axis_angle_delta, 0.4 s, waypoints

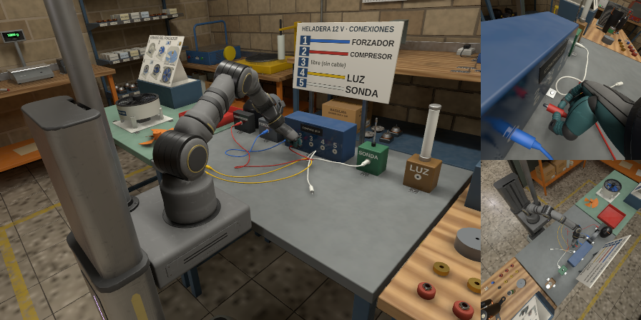R 609 119 37, 41 17 -89, -4 -98 -21, 3, tips 15 27 91, 15 47 92, 6 37 53. Base. Camera -266 -611 573, 56 69 -46, 74 -67 -9

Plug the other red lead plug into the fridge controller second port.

position: 1.3 0.0 0.1; rotation: 0.05 -1.00 0.00 1.4; gripper: 0.0; thumb: 0.1 0.4 -0.1; index: 0.2 -0.5 -0.3; middle: 0.0 0.0 0.0
base: 0.0 0.0 0.0
